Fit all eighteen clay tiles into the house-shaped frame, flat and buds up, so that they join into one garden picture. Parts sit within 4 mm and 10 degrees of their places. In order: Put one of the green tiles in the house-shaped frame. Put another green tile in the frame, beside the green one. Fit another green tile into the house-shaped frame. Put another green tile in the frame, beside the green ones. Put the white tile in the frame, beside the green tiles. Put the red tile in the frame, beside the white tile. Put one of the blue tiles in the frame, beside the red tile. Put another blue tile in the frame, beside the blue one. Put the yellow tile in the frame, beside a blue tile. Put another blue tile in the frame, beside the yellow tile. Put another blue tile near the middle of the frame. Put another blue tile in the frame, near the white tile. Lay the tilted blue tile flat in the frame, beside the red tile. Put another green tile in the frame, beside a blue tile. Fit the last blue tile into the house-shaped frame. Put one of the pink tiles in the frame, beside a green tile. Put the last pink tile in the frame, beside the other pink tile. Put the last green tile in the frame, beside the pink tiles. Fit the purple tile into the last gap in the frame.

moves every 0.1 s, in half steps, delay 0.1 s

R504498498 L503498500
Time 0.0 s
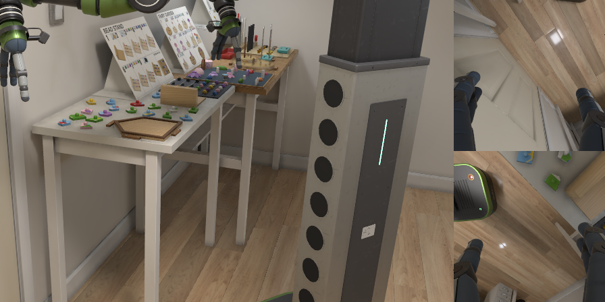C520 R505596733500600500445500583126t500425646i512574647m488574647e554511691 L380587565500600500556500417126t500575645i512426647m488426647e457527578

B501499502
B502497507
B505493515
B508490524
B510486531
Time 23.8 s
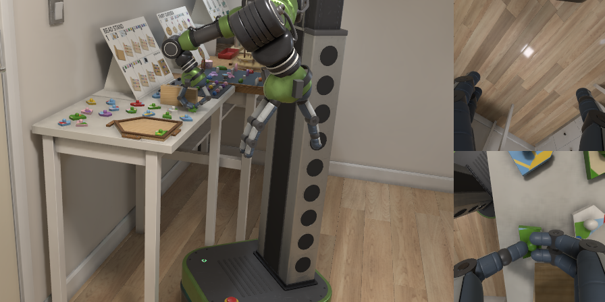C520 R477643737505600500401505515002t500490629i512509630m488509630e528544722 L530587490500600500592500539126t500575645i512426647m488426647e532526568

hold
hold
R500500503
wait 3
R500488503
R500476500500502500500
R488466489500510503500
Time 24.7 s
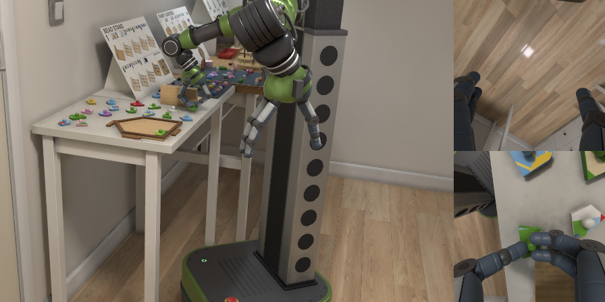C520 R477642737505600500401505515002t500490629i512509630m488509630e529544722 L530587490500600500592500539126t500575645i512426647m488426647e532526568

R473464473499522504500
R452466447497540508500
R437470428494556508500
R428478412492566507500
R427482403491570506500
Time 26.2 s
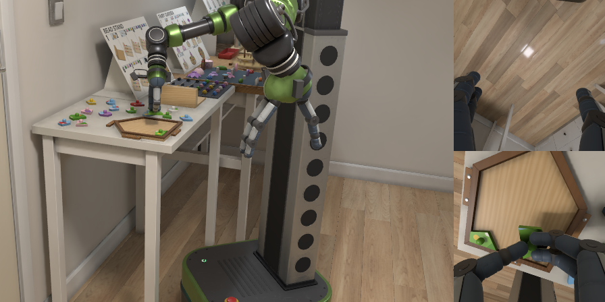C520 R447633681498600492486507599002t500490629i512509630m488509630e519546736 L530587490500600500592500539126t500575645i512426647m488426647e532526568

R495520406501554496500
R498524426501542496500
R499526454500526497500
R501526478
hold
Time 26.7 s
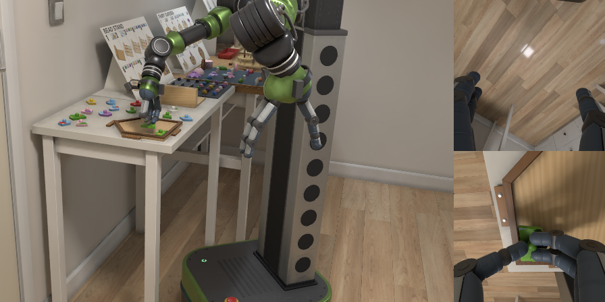C520 R445638662500600494524505597002t500490629i512509630m488509630e509548735 L530587490500600500592500539126t500575645i512426647m488426647e532526568

R502508501
hold
R500500503
hold
hold
R500500503
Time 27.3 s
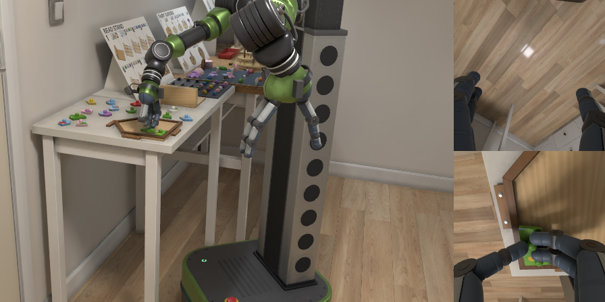C520 R445640661500600494525506597002t500490629i512509630m488509630e508548734 L530587490500600500592500539126t500575645i512426647m488426647e532526568

R499504504
R499506504501498498500
R500508503
R502508501
R502506501
R503504500
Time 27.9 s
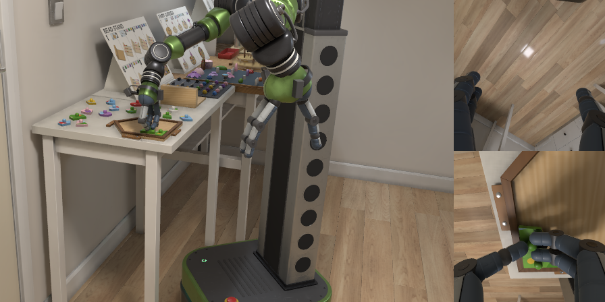C520 R445641661500600494524505597002t500490629i512509630m488509630e507548733 L530587490500600500592500539126t500575645i512426647m488426647e532526568

R503504500
R503504500
R502506501
hold
hold
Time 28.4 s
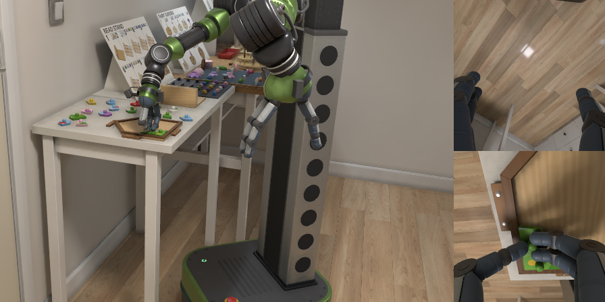C520 R446643661501600494524505597002t500490629i512509630m488509630e507548733 L530587490500600500592500539126t500575645i512426647m488426647e532526568

hold
Rm500499500
Rt500501500
Rt500499500i500501500m500501500
Rt500498500i500502500m500502500
Rt500496500i500503500m500503500
Rt500497500i500503500m500503500
hold
Rm500502500
Rt500499500i500502500
R500498503i500502501
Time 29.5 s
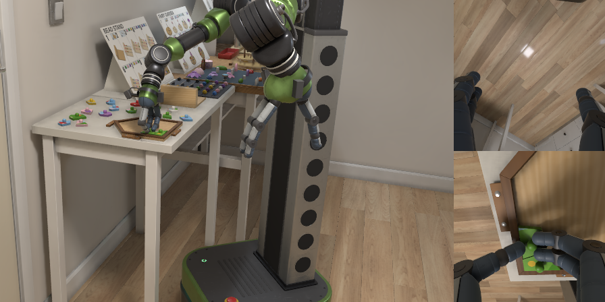C520 R446643661500600494524505597009t500486629i512512630m488513630e506548732 L530587490500600500592500539126t500575645i512426647m488426647e532526568

R500492503
R500482503t500501500
R501474506t500501500
R499466522500492500500i500499500
R498462543502484501500t500500501
R496464576502470501500t500499501
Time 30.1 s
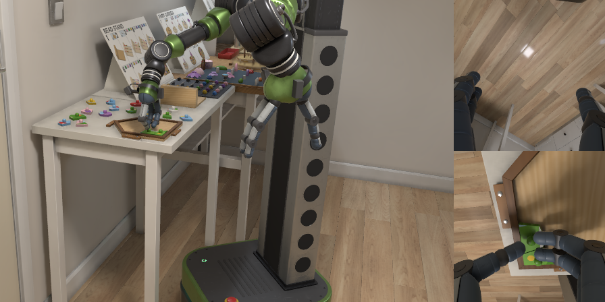C520 R445639662501600494524505597009t500487629i512514631m488513630e508548734 L530587490500600500592500539126t500575645i512426647m488426647e532526568

R494470605502460501500
R491476626500452500500
R490482634499446502500
R492490638500444500500
R491494640500444500500
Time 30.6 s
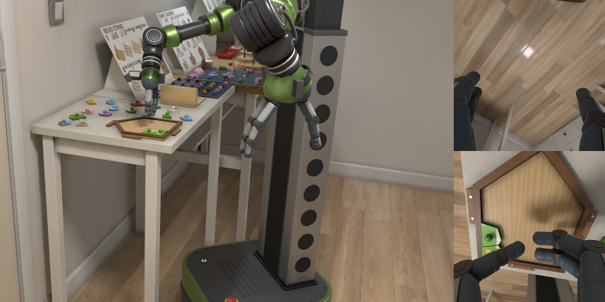C520 R444633683501600495495505600010t500486630i512513631m488513630e517547735 L530587490500600500592500539126t500575645i512426647m488426647e532526568

R489500642502444501500
R489502642502444501500
R491508643503444500500
R492512641504444498500
R491516636504448498500
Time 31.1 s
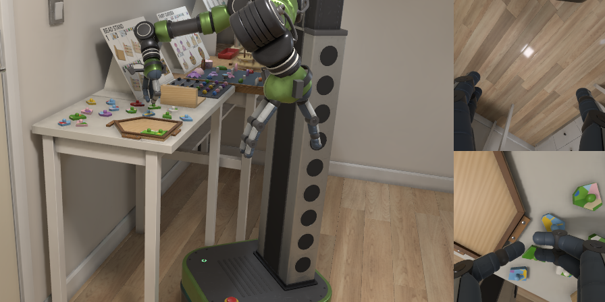C520 R442633712501600494455506589010t500486630i512513631m488513630e514547728 L530587490500600500592500539126t500575645i512426647m488426647e532526568

R491520626503452500500
R493524607503458500500
R494528585503466500500
R495528556503478500500
R497524535503488500500
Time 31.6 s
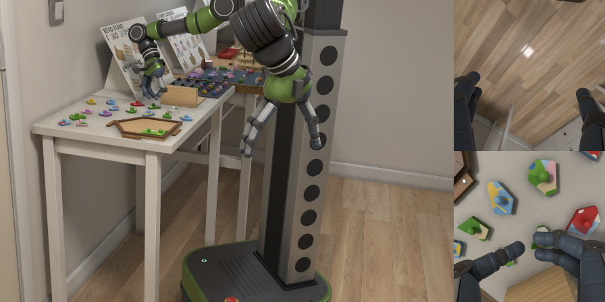C520 R440637737503600495428505569010t500486630i512513631m488513630e502548729 L530587490500600500592500539126t500575645i512426647m488426647e532526568

R500516517503494500500
hold
hold
hold
R500508503
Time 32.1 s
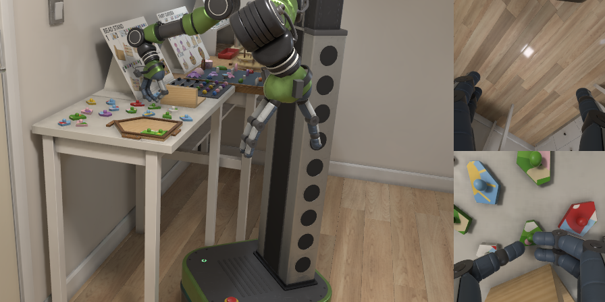C520 R440640741503600497424505565010t500486630i512513631m488513630e498548730 L530587490500600500592500539126t500575645i512426647m488426647e532526568

R500518503
R502522501
R502522501
R502516501500502500500
R500512503
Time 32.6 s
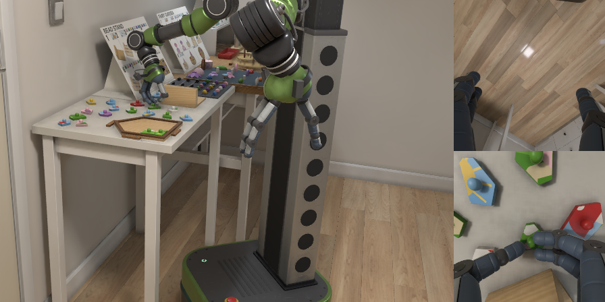C520 R440644741503600497424505565010t500486630i512513631m488513630e497548731 L530587490500600500592500539126t500575645i512426647m488426647e532526568

hold
hold
hold
hold
Rt500505500i500495500m500495500
hold
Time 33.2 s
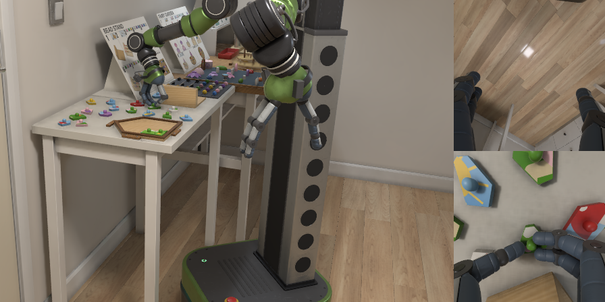C520 R440645741503600497425505566010t500486629i512513631m488513630e496548731 L531587490500600500592500539126t500575645i512426647m488426647e532526568

Ri500495500m500495500
Rt500499500i500501500m500495500
Rt500501500i500499499m500499500
Rt500502499i500498499m500500499
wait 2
R502500501
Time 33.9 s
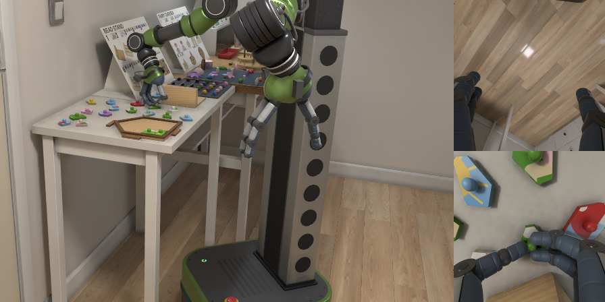C520 R440645741503600497425505566002t500490629i512509631m488508630e496548731 L530587490500600500592500539126t500575645i512426647m488426647e532526568

R502496501
R502490501
R502484501
R502484501
R500488503
hold
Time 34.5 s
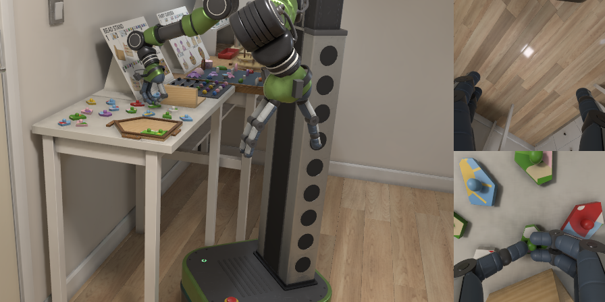C520 R440643741503600497425504566002t500490629i512509631m488508630e498548730 L530587490500600500592500539126t500575645i512426647m488426647e532526568

R500498503
hold
hold
R502488501
R501478498
R505466484
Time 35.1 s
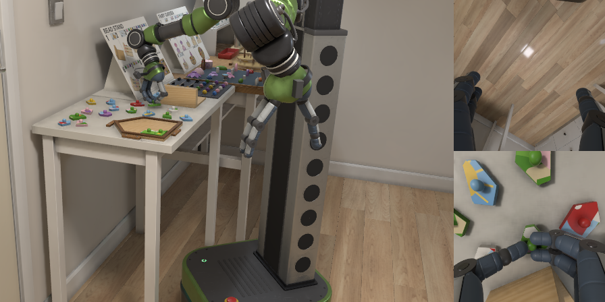C520 R440641741503600497425504566002t500490629i512509631m488508630e498548730 L530587490500600500592500539126t500575645i512426647m488426647e532526568

R510462460
R518462426498502499500
R522466394498504499500
R528474369498506499500
R530482355498508499500
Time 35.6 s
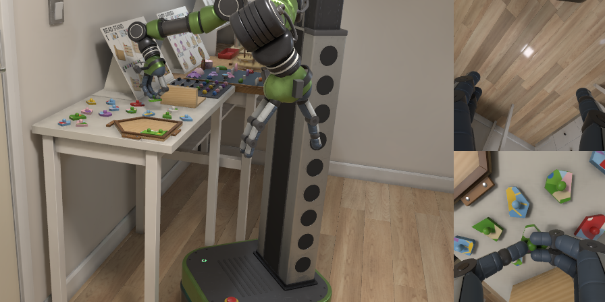C520 R443634727504600497426505567002t500490629i512509631m488508630e506548728 L530587490500600500592500539126t500575645i512426647m488426647e532526568

R532490349
R531496348496506499500
R531502348496506499500
R529508350496508499500
R529514360496508499500
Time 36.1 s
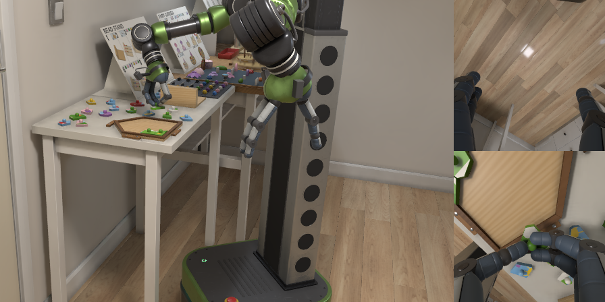C520 R449632695504600497429505570002t500490629i512509631m488508630e512547731 L530587490500600500592500539126t500575645i512426647m488426647e532526568

R527520373
R522524397496506499500
R516530422
R511530456
R504528481
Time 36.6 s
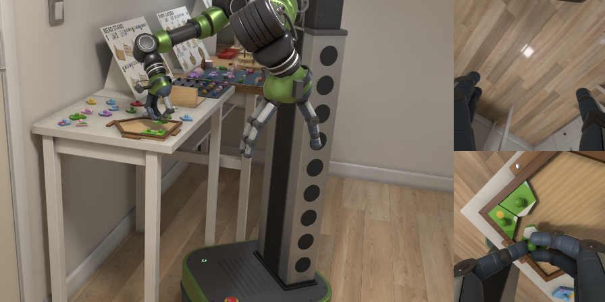C520 R453637671505600496432506573002t500490629i512509631m488508630e505548731 L530587490500600500592500539126t500575645i512426647m488426647e532526568

hold
hold
hold
hold
R500502503
R500504503
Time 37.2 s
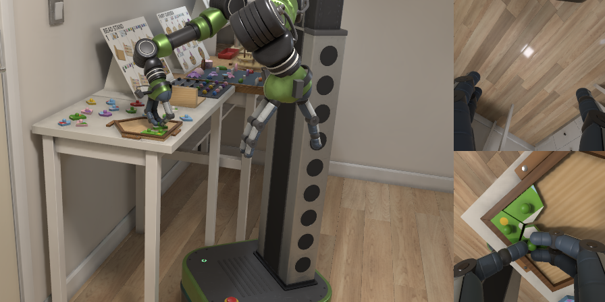C520 R454640670505600495432507573002t500490629i512509631m488508630e503548729 L530587490500600500592500539126t500575645i512426647m488426647e532527568

R500508503499498502500
R500508503
R500508503
R500506500
R501506498
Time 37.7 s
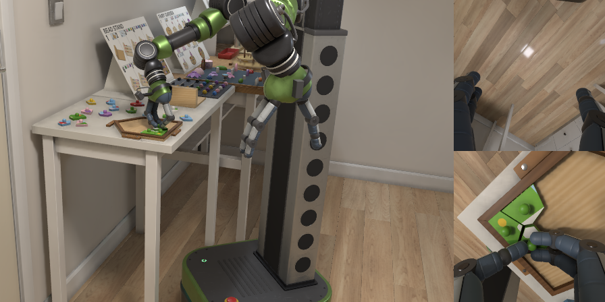C520 R454642670504600495431506572002t500490629i512509631m488508630e503548729 L530587490500600500592500539126t500575645i512426647m488426647e532526568

R501506498
R503506500
R502504501
R502504501
hold
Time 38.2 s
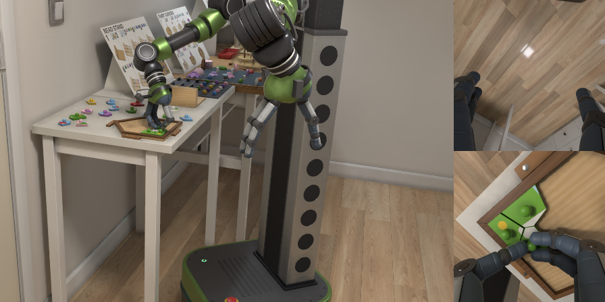C520 R454643669504600495431506572002t500490629i512509630m488508630e502548729 L530587490500600500592500539126t500575645i512426647m488426647e532526568

hold
hold
R500500503
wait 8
Rt500499500i500500499m500501500
Rt500498500i500502500m500503500
Rt500496500i500504500m500504500
Rt500496501m500504501
Ri500503501
Rt500498501i500503501m500503501
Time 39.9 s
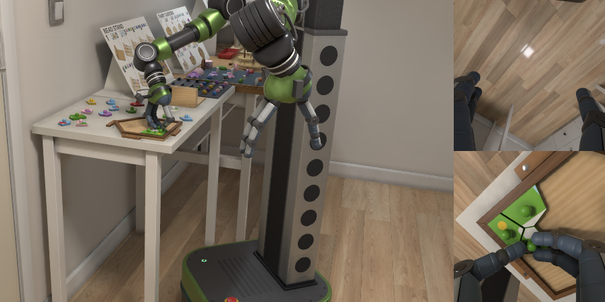C520 R454643669504600495431506572008t500486629i512512630m488512630e502548728 L530587490500600500592500539126t500575645i512426647m488426647e532526568

R502498501
R502494501
R502486504
R501476508i500499500
R503466527500502500500t500501500m500499500
R502462551502504501500
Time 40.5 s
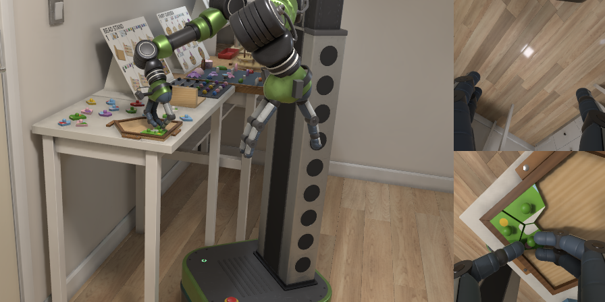C520 R454640670504600495431506572012t500485630i512514631m488514631e503548729 L530587490500600500592500539126t500575645i512426647m488426647e532527568

R503468587502506501500
R504476615502508501500
R506486636500508500500
R507496645500508500500
R505506641502508501500
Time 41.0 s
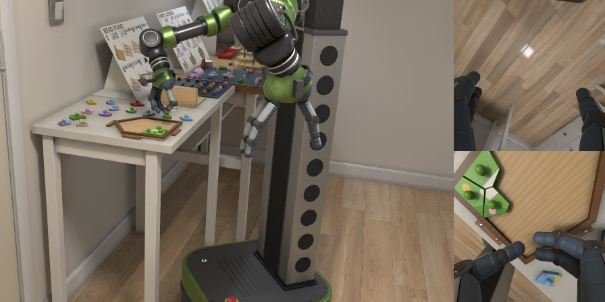C520 R454635690503600495435506576010t500486630i512513631m488513631e515547734 L530587491500600500592500539126t500575645i512426647m488426647e532527568

R505514628503508500500
R504522605504506501500
R504528582503504500500
R502528554
R501524533502502501500
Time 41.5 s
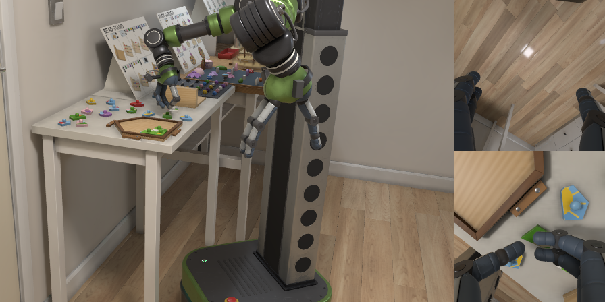C520 R455638714503600495439506579010t500486630i512513631m488513631e521546728 L530587490500600500592500539126t500575645i512426647m488426647e532526568

R501514516
hold
hold
hold
R502508501
R502514501
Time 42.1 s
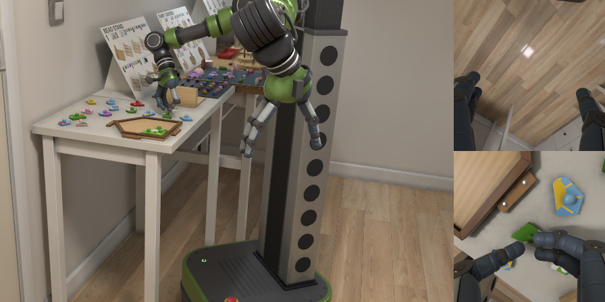C520 R455641716503600495439505579010t500486630i512513631m488513631e519546727 L530587490500600500592500539126t500575645i512426647m488426647e532526568

R502520501501500498500
R502520501
R502516501
R500512503
hold
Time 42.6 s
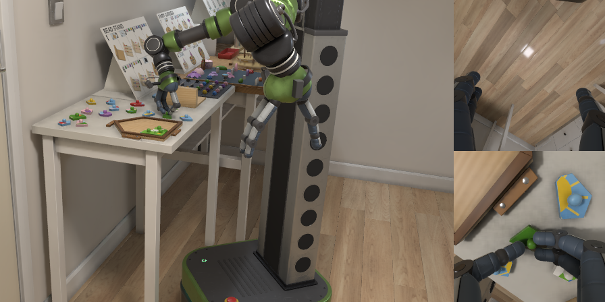C520 R455644716503600496439505579010t500486630i512513631m488513631e518547728 L530587490500600500592500539126t500575645i512426647m488426647e532526568

hold
hold
hold
Rt500504500i500496500m500496500
Rt500505500i500495500m500495500
Ri500495500m500495500
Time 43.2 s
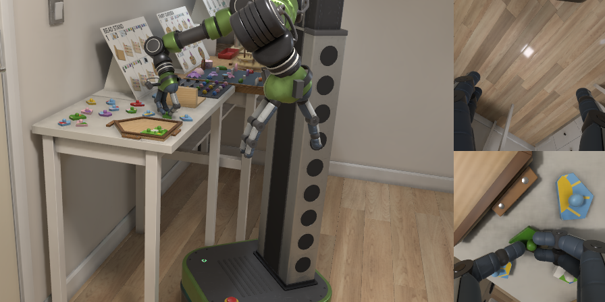C520 R455645716503600496439505579008t500487629i512512631m488512631e517547728 L530587490500600500592500539126t500575645i512426647m488426647e532526568

Rt500499500i500495500m500495500
Ri500495500m500499500
Rt500501499i500499499
R502502501t500503499m500500499
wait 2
R500498503
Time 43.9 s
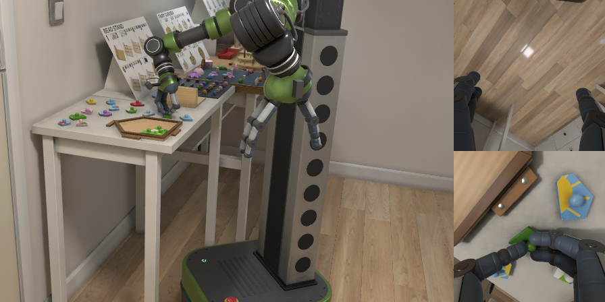C520 R455645716503600496439505579002t500490629i512509630m488508630e517547728 L530587490500600500592500539126t500575645i512426647m488426647e532526568

R500494503
R500486503
R502482501
R502484501
hold
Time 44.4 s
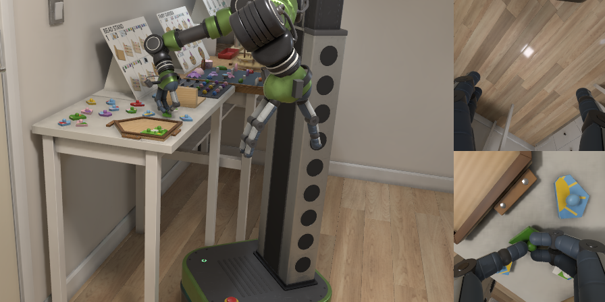C520 R455643716503600496439505579002t500490629i512509630m488508630e518547728 L530587490500600500592500539126t500575645i512426647m488426647e532526568

hold
hold
R502488501
R501474496500502500500
R503462472500510500500
R507460443500518500500
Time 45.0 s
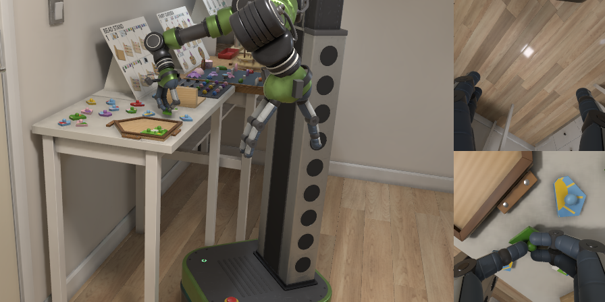C520 R455640716503600496439505579002t500490629i512509630m488508630e520546728 L530587490500600500592500539126t500575645i512426647m488426647e532526568

R509466404500528500500
R513476375500534500500
R512490360497538500500
R514502361497540500500
R512516380496536499500
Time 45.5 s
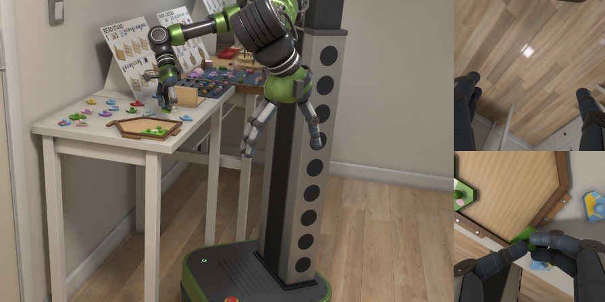C520 R457634696503600497456503590002t500490629i512509630m488508630e524545735 L531587490500600500592500539126t500575645i512426647m488426647e532526568

R512524404496528499500
R507528440496518499500
R505528469497510500500
R502520491
hold
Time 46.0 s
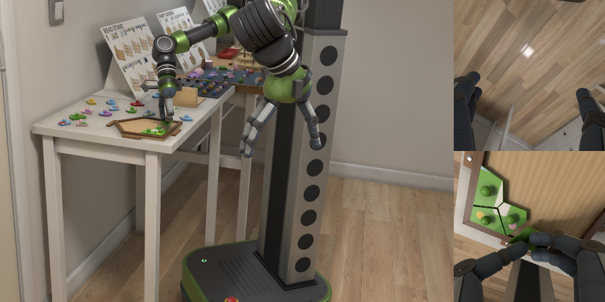C520 R459639677503600496473505596002t500490629i512509630m488508630e518546739 L530587490500600500592500539126t500575645i512426647m488426647e532526568

hold
hold
hold
R502502501500498500500
R502504501502498501500
R502508501
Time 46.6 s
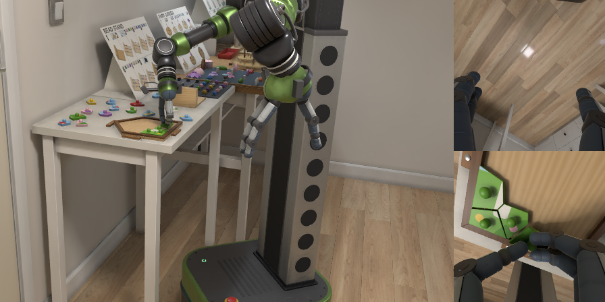C520 R459640676502600496474505596002t500490629i512509630m488508630e517546738 L530587490500600500592500539126t500575645i512426647m488426647e532526568

R500508503
R500508503
R502506501
hold
R503504500
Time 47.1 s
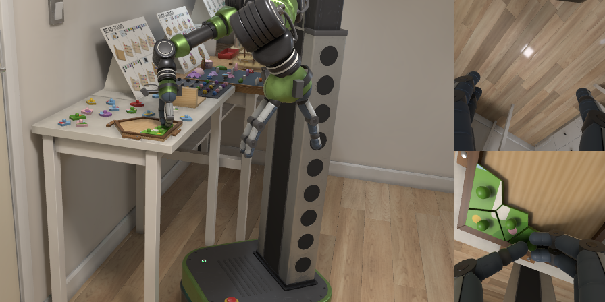C520 R459642676502600496473504596002t500490629i512509630m488508630e516546738 L530587490500600500592500539126t500575645i512426647m488426647e532526568

R502504501
R502506501
hold
hold
hold
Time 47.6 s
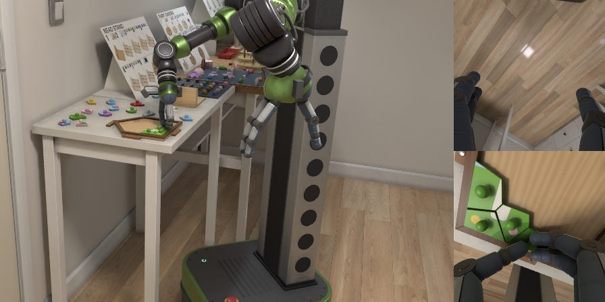C520 R459643676502600496473504596002t500490629i512509630m488508630e516547738 L530587490500600500592500539126t500575645i512426647m488426647e532526568

Rt500501500
Rt500500501i500499500m500499500
Rt500498500i500502500m500502500
Rt500497500i500503500m500503500
Rt500497500i500503500m500503500
hold
R500500503t500498500m500502500
Ri500502500
R500498503t500498501i500502501
R500496503i500502501
R500488503
R500480503t500501500m500501500
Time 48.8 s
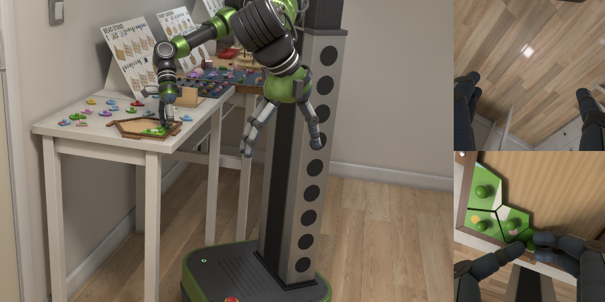C520 R459643676502600496473504596010t500486629i512513631m488512630e516547738 L530587490500600500592500539126t500575645i512426647m488426647e532526568

R501472516500494500500t500501500
R501466536500486500500
R500466567500476500500
R500472597500464500500
R501480623500454500500
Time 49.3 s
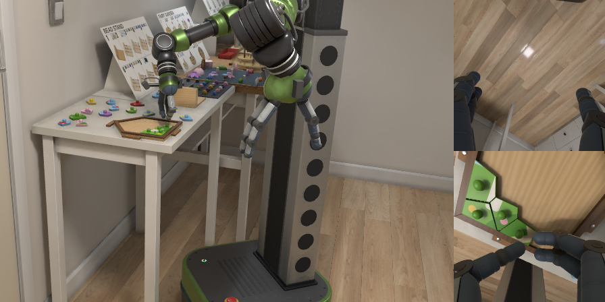C520 R459637683502600496464504593009t500486629i512513631m488513630e520546739 L530587490500600500592500539126t500575645i512426647m488426647e532526568

R500488637500448500500
R499494642500448500500
R501500643500446500500
R502506638501448498500
R504512632501450498500
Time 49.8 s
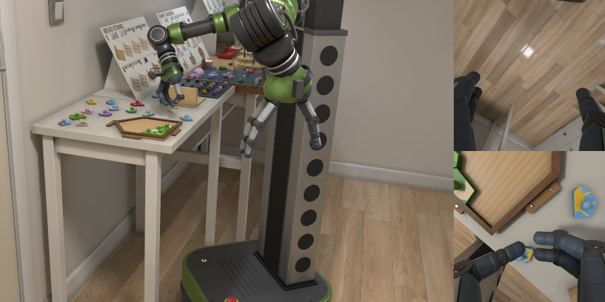C520 R459635711502600495433505574009t500487629i512513631m488513630e525545730 L530587490500600500592500539126t500575645i512426647m488426647e532526568

R502518618503456500500
R502522598503462500500
R501524573504472498500
R500524547504482498500
R501520526
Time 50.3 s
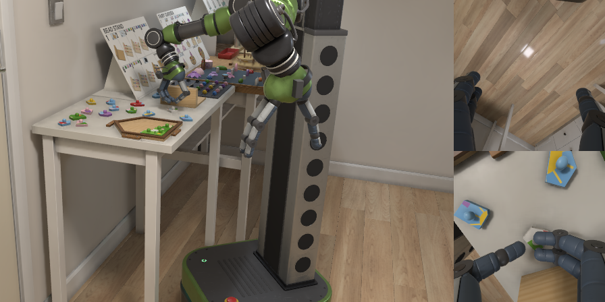C520 R459639733504600496415505552009t500487629i512513631m488513630e518547725 L530587490500600500592500539126t500575645i512426647m488426647e532526568

hold
R501504506500498500500
hold
hold
hold
R502508501500502500500
